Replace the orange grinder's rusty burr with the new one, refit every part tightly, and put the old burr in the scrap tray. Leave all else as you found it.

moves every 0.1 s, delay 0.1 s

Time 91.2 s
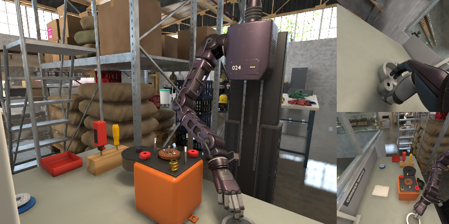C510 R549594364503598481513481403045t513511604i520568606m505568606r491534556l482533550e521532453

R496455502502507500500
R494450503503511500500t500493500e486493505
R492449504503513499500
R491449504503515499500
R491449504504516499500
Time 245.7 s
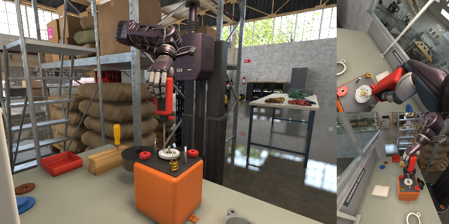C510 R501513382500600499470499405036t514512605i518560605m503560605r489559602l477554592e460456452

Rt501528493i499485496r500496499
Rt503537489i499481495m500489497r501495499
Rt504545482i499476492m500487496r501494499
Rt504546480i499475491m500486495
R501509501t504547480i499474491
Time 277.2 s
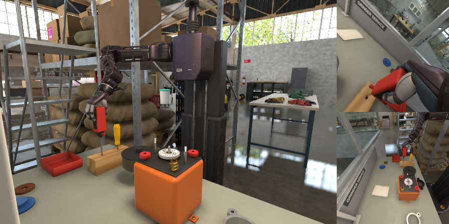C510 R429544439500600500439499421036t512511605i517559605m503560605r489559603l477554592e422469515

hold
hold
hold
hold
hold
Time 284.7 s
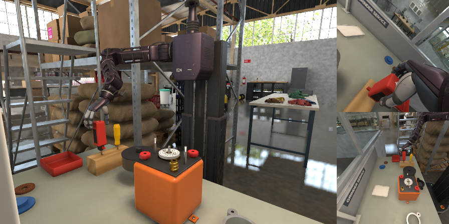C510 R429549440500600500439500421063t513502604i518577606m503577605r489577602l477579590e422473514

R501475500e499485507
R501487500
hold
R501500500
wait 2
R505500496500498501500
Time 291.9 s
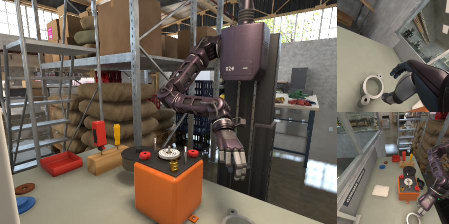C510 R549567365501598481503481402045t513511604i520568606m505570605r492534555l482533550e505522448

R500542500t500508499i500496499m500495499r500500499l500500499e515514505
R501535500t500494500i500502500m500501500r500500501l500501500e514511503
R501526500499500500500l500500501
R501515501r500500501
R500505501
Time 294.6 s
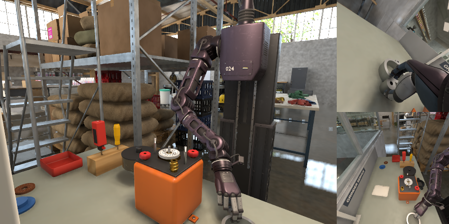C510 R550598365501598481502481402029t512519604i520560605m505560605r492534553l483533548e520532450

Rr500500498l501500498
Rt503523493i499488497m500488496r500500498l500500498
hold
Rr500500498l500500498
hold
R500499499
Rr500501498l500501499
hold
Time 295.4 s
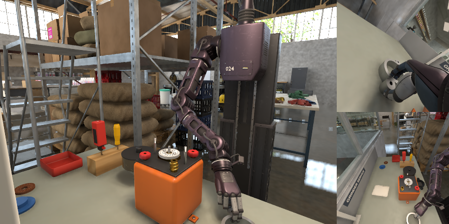C510 R550598364501598481502481402029t513518604i520559605m506560605r492533549l482533544e520532450

hold
R501490500
R500480500500499500500
R497469501500495500500
R495460503500491500500t502526491i498486496m499487495r499501499l500501499e467477497
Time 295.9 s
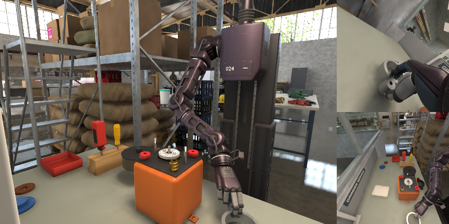C510 R549592364501598482504482402029t513518604i520560606m506560605r492534548l482534543e517530450

R494454503500488500500t503529489i498484495m499485494e461470495
R493451503499486500500t503532488i498483495m499484494e461465494
R493450504499486500500r500501500e463461494
R493448504500485500500
R492448504500485500500
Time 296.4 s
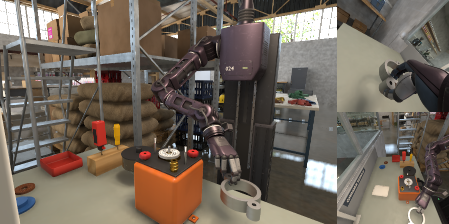C510 R546568366505598482526481405028t513519604i519560605m506559605r491536547l482535543e498515448

R491449504500485500500
R487451506500485499500
R481455508500484499500
R474468511500486500500
R469479514500488500500
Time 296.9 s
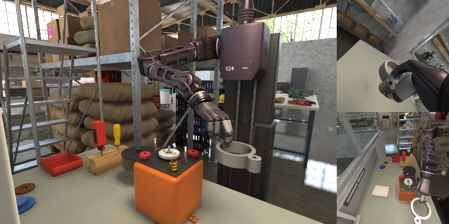C510 R538543370510598484551482416028t513519604i519560605m506559605r491536547l482535543e484487446

R464487515500490500500e487468519
R460492515499491500500
R458496517499491499500
R457498520499490499500
R456499521500490500500
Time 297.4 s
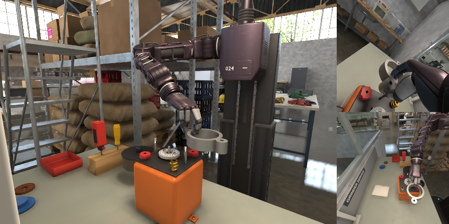C510 R517539379513598486565482427028t514519604i519560605m506559605r491536547l482535543e477477458

R455499520500490500500
R458499519499490500500
R465499516499492500500e499503510
R475499512500494500500e499499504
R488498506
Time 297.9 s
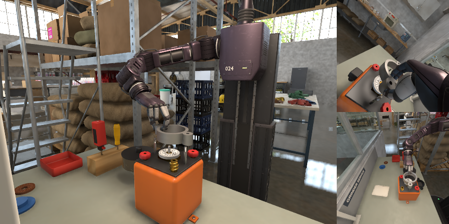C510 R495539388515598488577481439028t514519604i519560605m506559605r491536547l482535543e476482469

Rt502531488
hold
hold
hold
hold
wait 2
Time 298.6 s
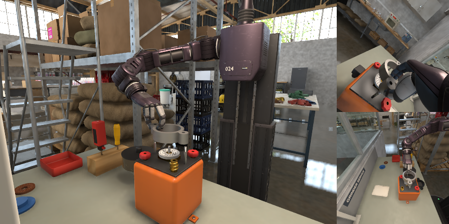C510 R493539389515598489578481440028t513519604i519560605m506559605r491536547l482535543e476482469

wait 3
R501503498497494499500
R500508496496490498500
R500507496497493498500
R501504498499497499500
hold
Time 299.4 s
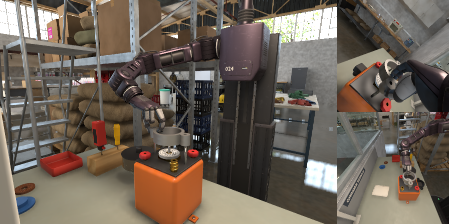C510 R493542388518598487582478448028t513519604i519560605m506559605r491536547l482535543e477485465

R502499501
hold
R502499501
hold
R502499501
R501499501
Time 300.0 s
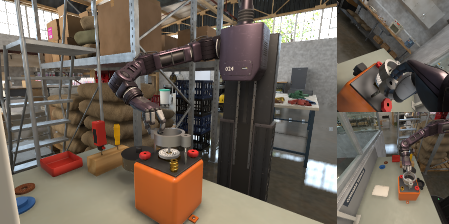C510 R493542388518598487583478449028t513519604i519560605m506559605r491536547l482535543e477486465

R500499501
hold
R501499500
hold
R501500499i499483495m499484493
R502500500
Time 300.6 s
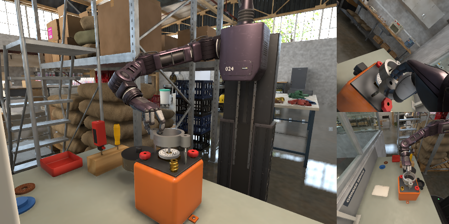C510 R493543388518598487583478449027t513520604i519560605m506559605r491536547l482535543e477486465

R502500501
R502500501500499500500
R502499500500498500500
R502499500500497500500
R502499500499497500500
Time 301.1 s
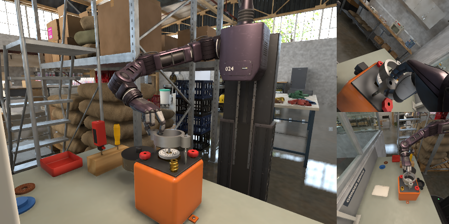C510 R493543388518598488584478450027t513519604i519560605m506559605r491536547l482535543e477486464

R502499501499497500500
R502499501500497499500
R502499500500499499500
R502499500500501500500
R501499501500503500500
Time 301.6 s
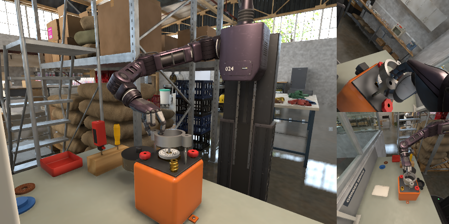C510 R493544388519597488585477453027t512519604i519559605m506559605r491536547l482535543e478487463

R501499501500503500500
R501499500500503500500
R501499500500503500500
R501499500500503500500
R501499500500503500500
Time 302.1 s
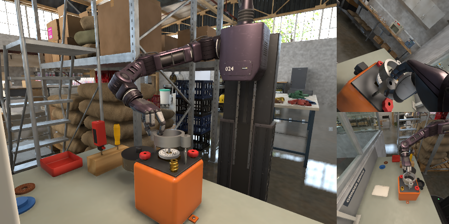C510 R493544388518598487583478449027t512519604i520559605m506559605r491536547l482535543e477487465

R501499501500503500500
R501499501499503500500t505531488
R501499500499500500500
R501499500500496500500
R501500500
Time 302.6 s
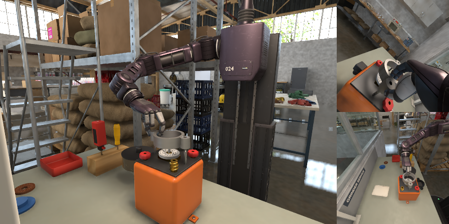C510 R493544388518598487582478447027t512519604i520559605m506559605r491536547l482535543e477487466

R501501501
R502501501
hold
hold
hold
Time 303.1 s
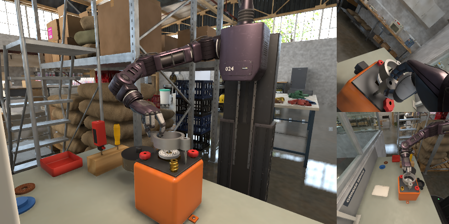C510 R493545388518598487583478448027t513519604i520559605m506559605r491536547l482535543e477487465

R502499500501500502500
R502500500502500503500
R502500500
R502500500500500501500
R502500501
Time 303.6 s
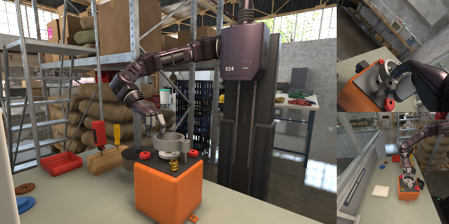C510 R493546388515598489583482448027t513519604i520559605m506559605r491536547l482535543e477487464

Re499497500
R502499502
R501499502
hold
R500499501
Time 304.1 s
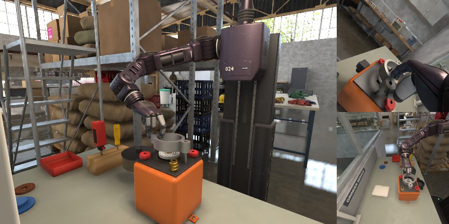C510 R493546388514598489584482448027t512520604i519559606m506559605r491536547l482535543e477486464

R500499500
hold
R501499500
Rt506530488
R502499500
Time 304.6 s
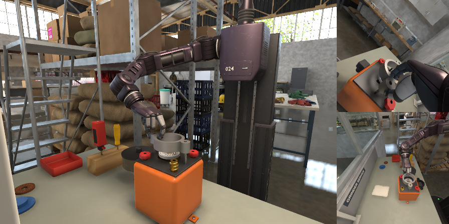C510 R493546388514598489584482448027t513520604i519559606m506559605r491536547l482535543e477486464

hold
R503499501
hold
R502499502
R501499502
hold
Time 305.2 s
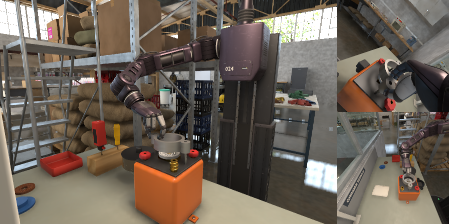C510 R493547388514598489584482448027t513519604i520559606m506559605r491536547l482535543e477486464

R500500502
R501502501
R501504501
R501504501
hold
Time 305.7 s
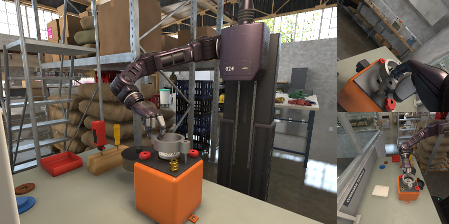C510 R493547388514598489583482448027t513520604i520560605m506559605r491536547l482535543e477487464

hold
R501502501
R501500501
R501498501
R502496501
R502497501
R503498500
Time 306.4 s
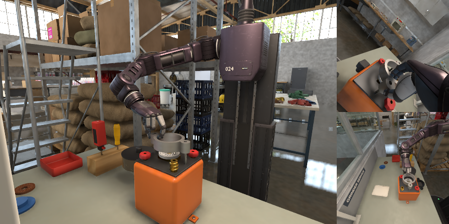C510 R493546388514598489584482448027t513520604i520559606m506559605r491536547l482535543e477487464

R503499501
R502499502
hold
R501499502
R500499502
R500500502
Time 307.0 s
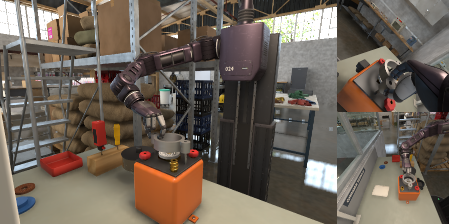C510 R493546388514598489584482448027t513520604i519559606m506559605r491536547l482535543e477487464

R500500501
R500499500
R501499500
R502500500
hold
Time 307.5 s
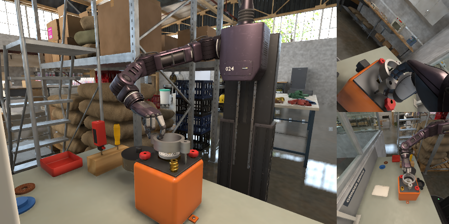C510 R493547388514598489584482448027t513520604i520559605m506559605r491536547l482535543e478487464

R503500500
R503500501
hold
R502500502
R501501503
R500501502
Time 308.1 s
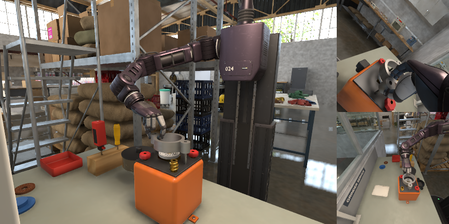C510 R493547388514598489584482448027t513520604i519559605m506559605r491536547l482535543e477487464

hold
R501503501
R501505501
R501505501
hold
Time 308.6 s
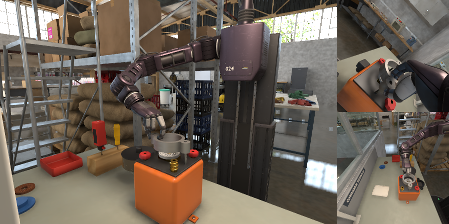C510 R493547388514598489583482448027t513520604i519559605m506559605r491536547l482535543e478487464

R501505501
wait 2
R501503501
R501500501
R501498501
R502496501
R502497500
R503498500
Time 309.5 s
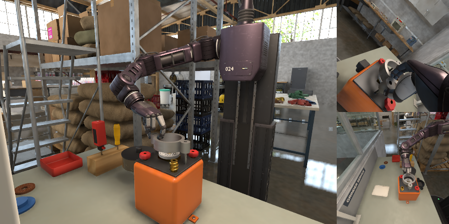C510 R493546388514598489584482448027t513520604i519559606m506559605r491536547l482535543e477487464

R503499501t504530489m498484493
R503499502
R502499502
R501499502
R500499502
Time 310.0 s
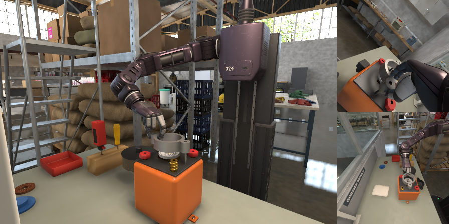C510 R493547388514598489584482448027t512519604i519559605m504559605r491536547l482535543e477487464

R499499501
hold
R500499500
R500499499
R501500499
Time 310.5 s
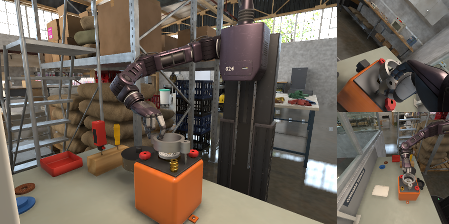C510 R493547388514598489584482448027t513519604i519559605m504559605r491536547l482535543e478487464

R502500499
R503500500
R503500501
R502500502
R501500502
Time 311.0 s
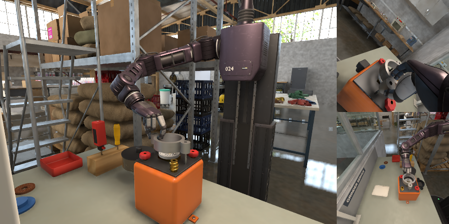C510 R493547388514598489584482448027t512519604i519559605m504559605r491536547l482535543e478487464

R501501502
R500501502e499498498
R499501502
R500503501
R501505500
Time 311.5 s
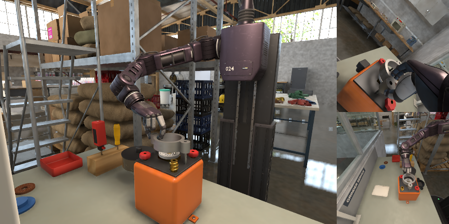C510 R493547388514598489584482448027t512520604i519559605m504559605r491536547l482535543e477486464

R501505500
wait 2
R501503501
R501500501m500485494
R501498500
R501496500
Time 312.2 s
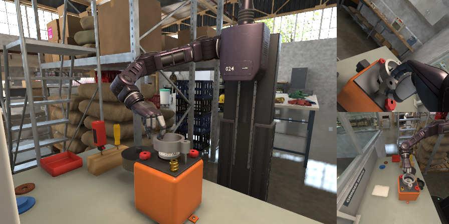C510 R493547388514598489584482448027t512520604i519559605m504559605r491536547l482535543e477486464

R502496500
R503497500
R503499501
hold
R502499502
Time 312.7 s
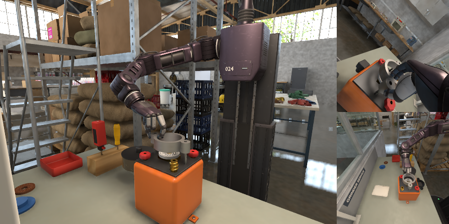C510 R493546388514598489584482448027t513519604i519559605m505559605r491536547l482535543e477486464

R501499503
R500499502
R499499502
R499499500
hold
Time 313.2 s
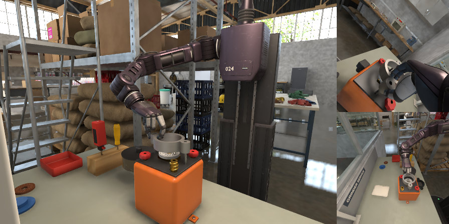C510 R493547388514598489584482448027t512520604i519559606m505559605r491536547l482535543e477486464

R501499499
R502499499
R503499499
R503500500
R503500501
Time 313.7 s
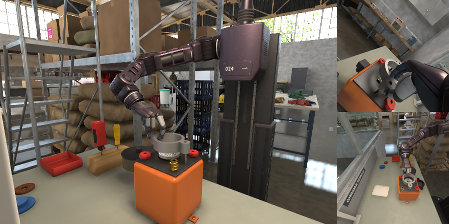C510 R493547388514598489584482448027t513520604i519559606m505559605r491536547l482535543e477487463

R503500503
R502500503
R501500503
R500499502
R499499502
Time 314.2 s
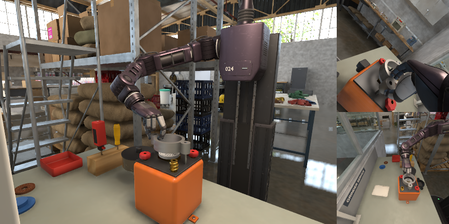C510 R493547388514598489584482448027t512520604i519559606m505559605r491536547l482535543e477487464

R500501501
R501503500
R502503500
hold
hold
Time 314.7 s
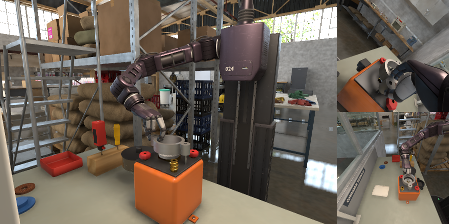C510 R493548388514598489584482448027t512520604i519559606m505559605r491536547l482535543e478488464

hold
R501503501501500501500
R501508501501500502500
R501511501
R501512501
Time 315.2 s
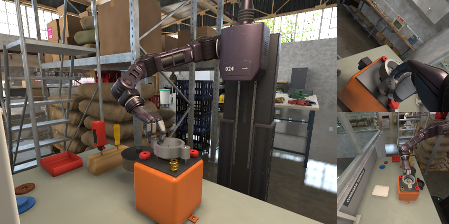C510 R493551388512599490584484448027t512520604i519559606m505559605r491536547l482535543e478488463

R502510501
R501508501
R501504501
hold
hold
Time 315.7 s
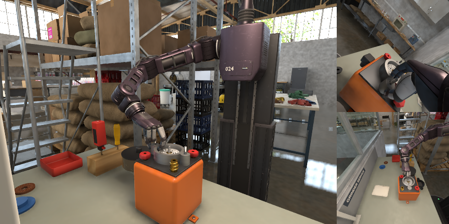C510 R493555388513599490584484448027t513520604i519559606m505559605r491536547l482535543e479491462

R501500501t503523493i500487497m499488496
Rt501508498i500495499m500496499
Rt500499500i500501500m500501500
R501500501501500501500t500497500i500503500m500503500
Rt500496500i500505500m500505500
R502500500500500500500t501493500i500507500m500507500r500500501l500500502
Rt500495500i500506500r500498505l500499503
